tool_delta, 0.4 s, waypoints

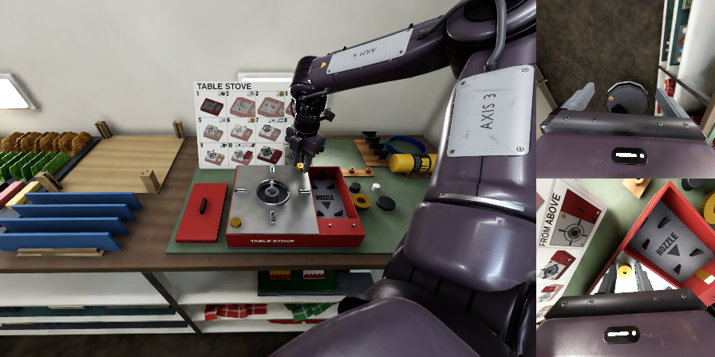R 104 436 525, 0 100 0, 65 0 -76, 31. L -538 377 -103, 0 100 0, 16 0 99, 110. Base. Head -36 43. Camera 539, 0 68 73, 100 0 0

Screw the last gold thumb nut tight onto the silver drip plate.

R500499500500500398500 L500500500500500500500 B500500500
